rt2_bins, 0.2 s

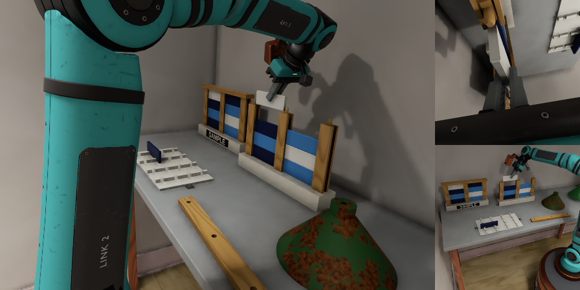R 738 76 256, 23 53 -82, -92 39 0, 8. Base. Camera -67 -318 371, 77 57 -30, 60 -80 5

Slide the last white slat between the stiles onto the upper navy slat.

0 128 128 117 128 128 128 255 128 128 128
